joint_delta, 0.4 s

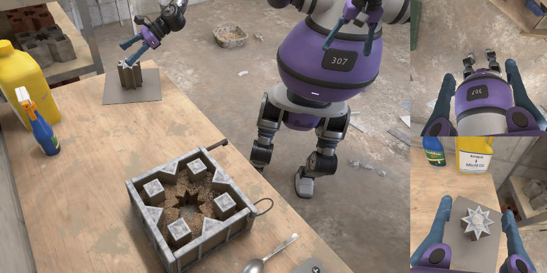R joints 46 115 -74 109 25 -45 -78, 338 -766 1027, 46 -72 -51, -85 -53 0, 100. L joints 110 2 -79 89 -70 101 -89, 371 -63 1172, 0 0 -100, 0 -100 0, 100. Torso joints 260. Camera 1174 -328 1570, -67 -11 -73, -20 98 4

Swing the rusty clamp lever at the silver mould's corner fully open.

R470431647525696390341431
